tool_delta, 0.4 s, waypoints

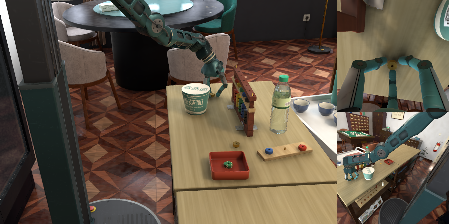R 171 677 1480, 0 100 -1, -98 0 21, 32, tips 0 -24 152, 21 12 152, -20 12 151. Base. Camera 1492, -2 46 89, 100 4 0

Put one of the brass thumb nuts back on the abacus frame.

R500500500500500500505t500497501i502501501m497502501 B500500500
